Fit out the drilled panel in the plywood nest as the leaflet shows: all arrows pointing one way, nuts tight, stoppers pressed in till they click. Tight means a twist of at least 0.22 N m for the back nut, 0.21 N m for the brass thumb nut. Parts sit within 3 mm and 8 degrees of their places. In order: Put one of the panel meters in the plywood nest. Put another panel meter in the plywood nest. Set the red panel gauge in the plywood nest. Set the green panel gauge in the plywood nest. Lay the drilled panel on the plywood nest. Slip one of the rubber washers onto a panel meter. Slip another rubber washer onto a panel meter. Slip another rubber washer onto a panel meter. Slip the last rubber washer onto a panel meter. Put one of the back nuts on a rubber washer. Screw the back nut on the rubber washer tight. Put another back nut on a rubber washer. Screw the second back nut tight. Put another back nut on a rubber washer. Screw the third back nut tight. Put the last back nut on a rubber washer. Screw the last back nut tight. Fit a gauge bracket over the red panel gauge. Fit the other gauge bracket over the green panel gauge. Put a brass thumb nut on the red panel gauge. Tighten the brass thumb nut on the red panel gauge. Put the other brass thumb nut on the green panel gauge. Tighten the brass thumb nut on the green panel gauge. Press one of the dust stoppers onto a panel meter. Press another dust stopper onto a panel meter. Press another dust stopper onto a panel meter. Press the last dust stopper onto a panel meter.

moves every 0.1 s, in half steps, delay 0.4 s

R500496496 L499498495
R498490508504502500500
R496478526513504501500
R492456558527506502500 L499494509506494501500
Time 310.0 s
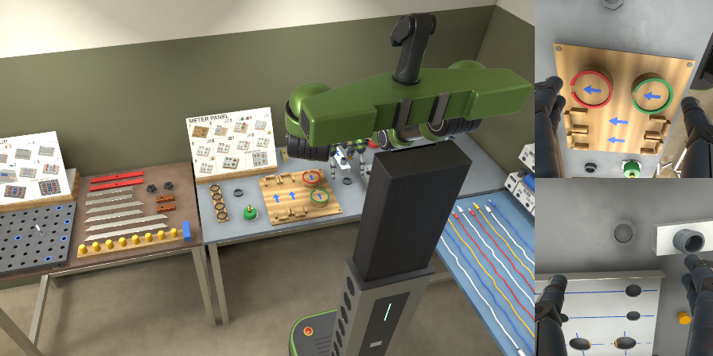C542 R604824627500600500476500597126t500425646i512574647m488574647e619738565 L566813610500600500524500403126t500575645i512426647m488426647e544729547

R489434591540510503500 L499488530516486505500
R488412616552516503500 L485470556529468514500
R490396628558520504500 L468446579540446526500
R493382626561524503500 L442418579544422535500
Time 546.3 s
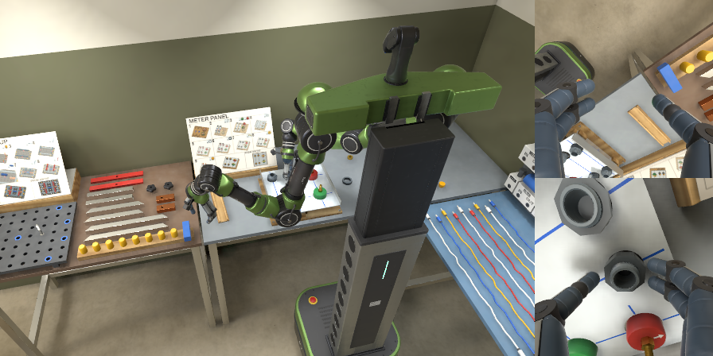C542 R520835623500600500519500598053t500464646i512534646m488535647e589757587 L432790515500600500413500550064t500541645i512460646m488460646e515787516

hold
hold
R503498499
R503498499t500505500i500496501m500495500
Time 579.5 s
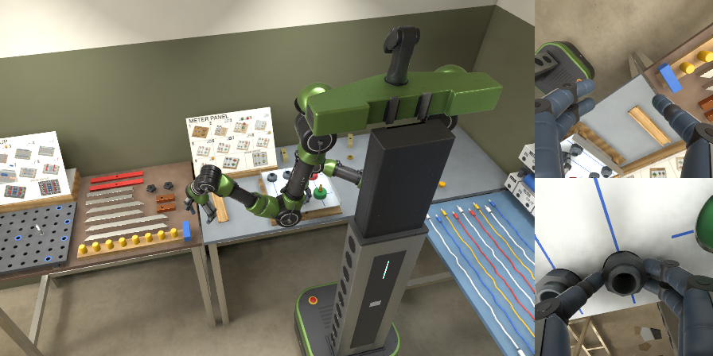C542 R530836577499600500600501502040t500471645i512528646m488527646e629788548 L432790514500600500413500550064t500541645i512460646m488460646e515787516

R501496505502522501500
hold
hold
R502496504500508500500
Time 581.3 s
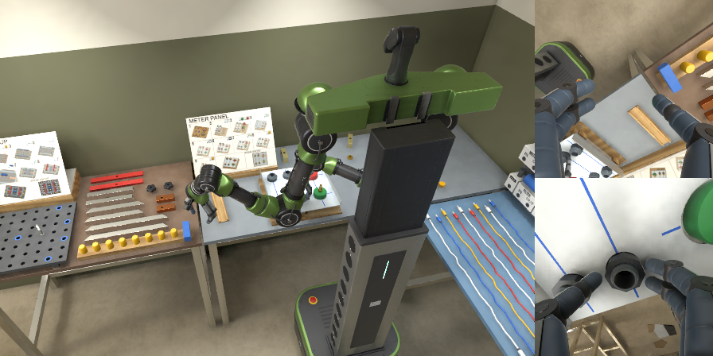C542 R531831580499600500599501489050t500466645i512534647m488533647e629788548 L432790515500600500413500550064t500541645i512460646m488460646e515787516

R579478650503540502500
R586482646503540502500
R594486643503538502500
R603492637503538502500
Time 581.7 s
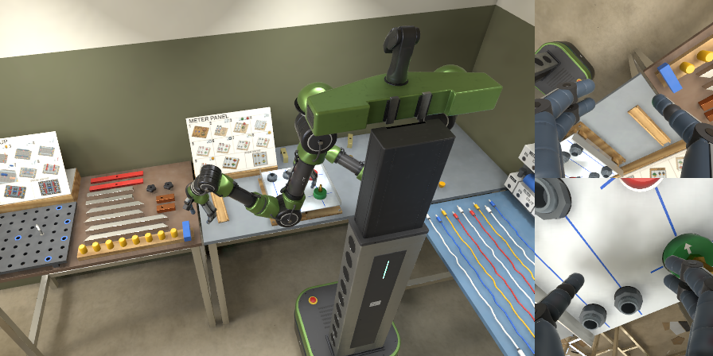C542 R536825599497600500596503472092t500445645i512554647m488554647e628788552 L432790515500600500413500550064t500541645i512460646m488460646e515787516

R610496632503538502500
R617498624505538503500
R623500618505538503500
R629500613505538503500
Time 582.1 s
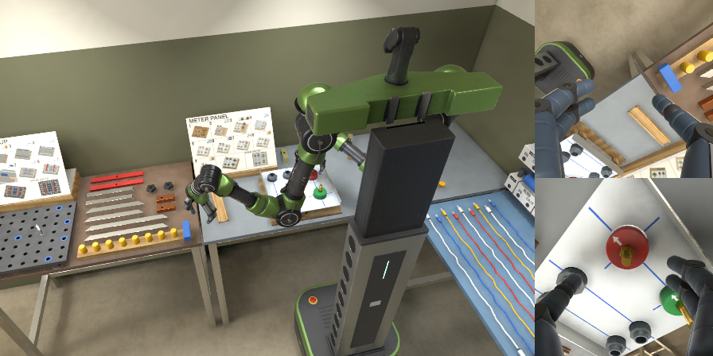C542 R549822623496600502588505452095t500443646i512555647m488555647e629787557 L432790515500600500413500550064t500541645i512460646m488460646e515787516

R634498607503540502500
R641498599504538500500
R646498590504538500500
R651500582504538500500
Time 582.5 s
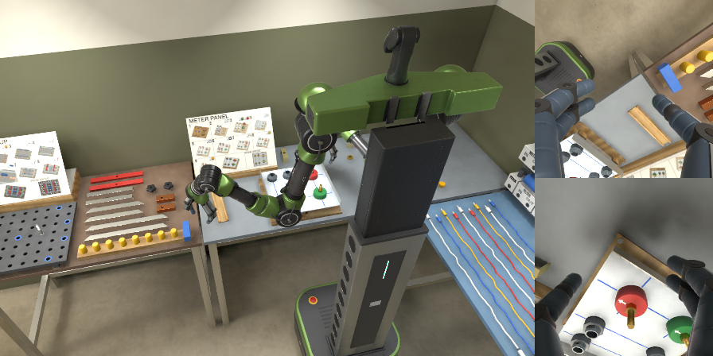C542 R567822644494600504576507435095t500443646i512555647m488555647e632787561 L432790515500600500413500550064t500541645i512460646m488460646e515787516

R655500575504538500500
R659500568504538500500
R662500560504536500500
R665500550504536500500
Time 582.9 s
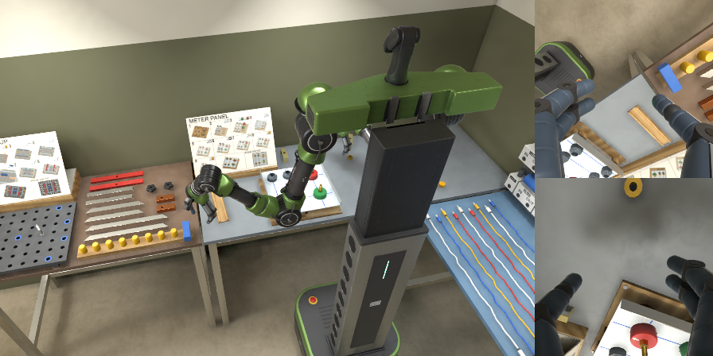C542 R588822660494600507560509421095t500443646i512555647m488555647e635786565 L432790515500600500413500550064t500541645i512460646m488460646e514787516

R667500543504536500500
R668502534505536499500
R670506526505536499500
R671512517504536498500
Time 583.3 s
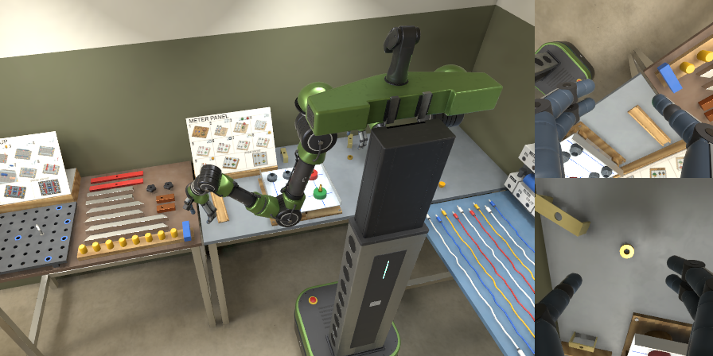C542 R613822672495599510543511410095t500443646i512555647m488555647e640786568 L432790515500600500413500550064t500541645i512460646m488460646e514787516

R672516508503536499500
R671520501503536499500
R669524492503536499500
R669526485504536498500
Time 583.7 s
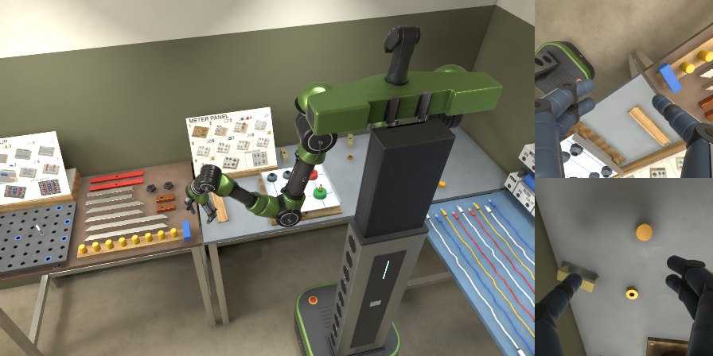C542 R639823679497599513524513404095t500443646i512555647m488555647e645786570 L432790515500600500413500550064t500541645i512460646m488460646e514787516

R664530478504534498500
R651530472504532498500
R631528470504526498500
R601522474504520498500
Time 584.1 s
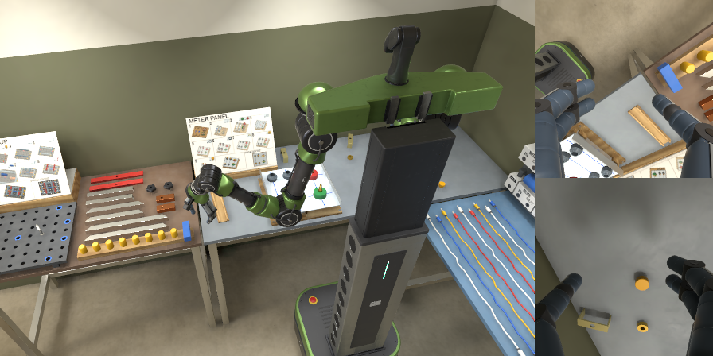C542 R666826680499599514505514401095t500443646i512555647m488555647e650785570 L432790515500600500413500550064t500541645i512460646m488460646e514787516

R572516480501514498500
R542508488501510498500
hold
hold
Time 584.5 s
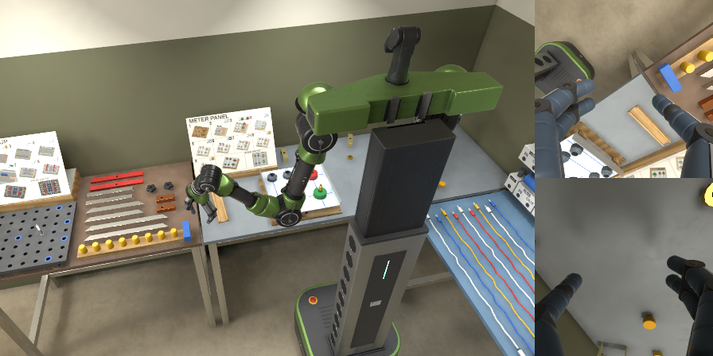C542 R691831676502599516487516402095t500443646i512555647m488555647e656785570 L432790515500600500413500550064t500541645i512460646m488460646e514787516

R502500497
hold
hold
hold
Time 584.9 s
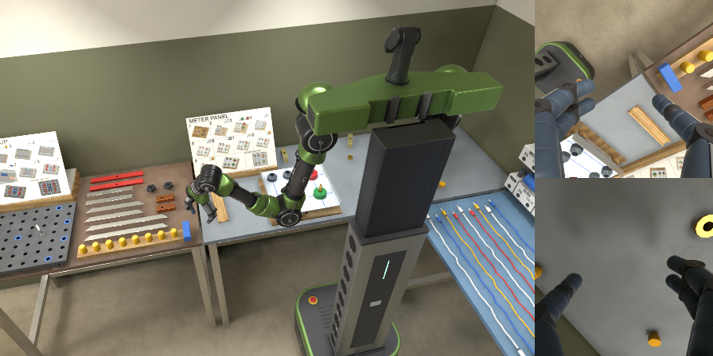C542 R700833674504599517481517403095t500443646i512555647m488555647e657785570 L432790515500600500413500550064t500541645i512460646m488460646e514787516

hold
B502505500
B507514501
B512525501
B516534502
B520543503
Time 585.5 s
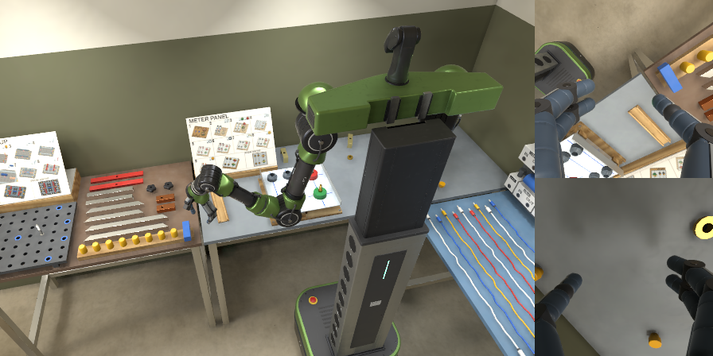C542 R700833674505598517481517403095t500443646i512555647m488555647e657785569 L432790515500600500413500550064t500541645i512460646m488460646e514787516

B524551503
B527556503
B528560503
B529562504
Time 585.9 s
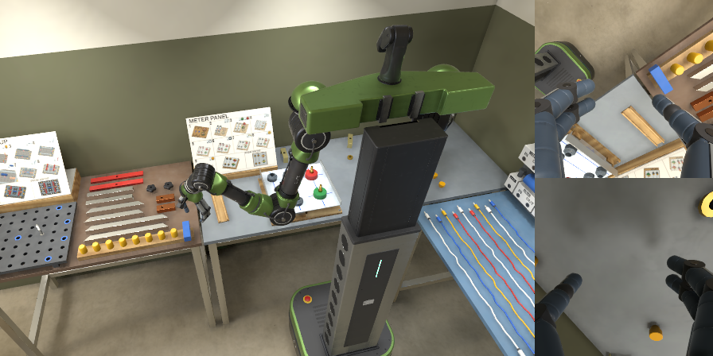C542 R691833676504598517481517403095t500443646i512555647m488555647e647785572 L423789516500600500413500550064t500541645i512460646m488460646e505787518

B529562504
B529561504
B527558503
B525553503
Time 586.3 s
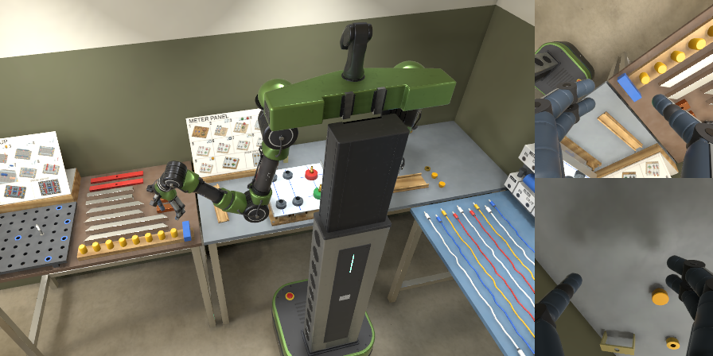C542 R664833683504598517482517403095t500443646i512555647m488555647e622785578 L397790520500600500413500549064t500541645i512460646m488460646e480787523

B522546503
B518538502
B514529501
B509520501
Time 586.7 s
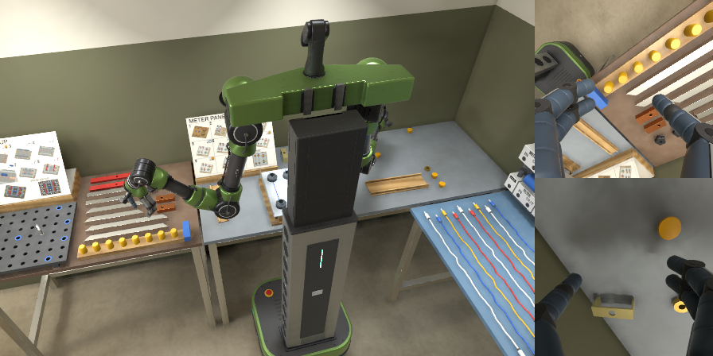C542 R634833690504598517483517403095t500443646i512555647m488555647e594785585 L369790525500600500412500548064t500541645i512460646m488460646e452787528

B504510501
hold
hold
hold
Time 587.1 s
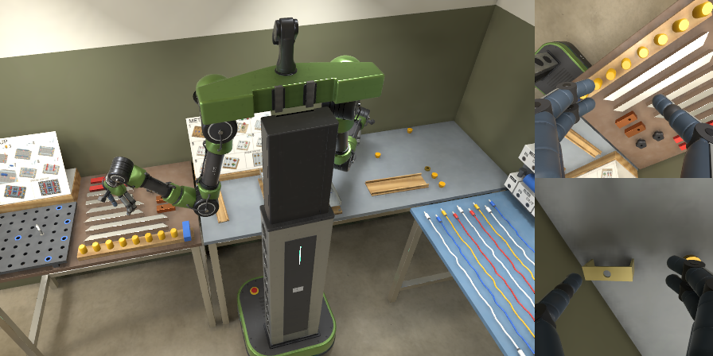C542 R614833694505598517484517403095t500443646i512555647m488555647e575785589 L351790527500600500412501547064t500541645i512460646m488460646e434787531

hold
hold
hold
hold
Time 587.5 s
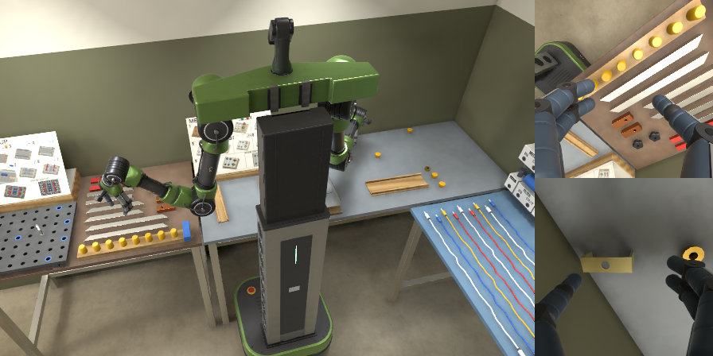C542 R612833695504598517484517403095t500443646i512555647m488555647e572785589 L349790527500600500412500547064t500541645i512460646m488460646e431787531

hold
hold
hold
hold
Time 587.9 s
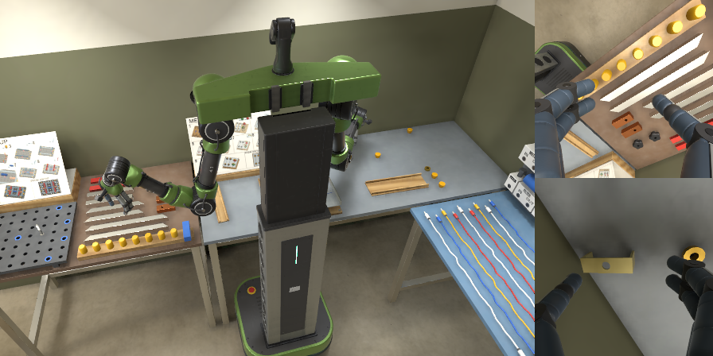C542 R612833695504598517484517403095t500443646i512555647m488555647e573785589 L349790528500600500412500547064t500541645i512460646m488460646e431787531

hold
R499498509
R498498520
R496496535
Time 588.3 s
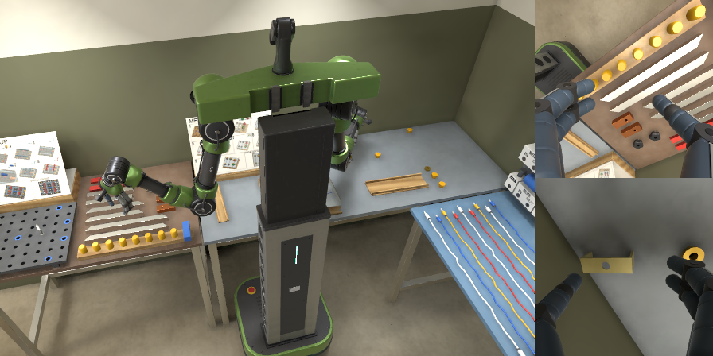C542 R612833695504598517484517403095t500443646i512555647m488555647e572785589 L349790527500600500412500547064t500541645i512460646m488460646e431787531

R494496545
R495494544
R496496535
hold
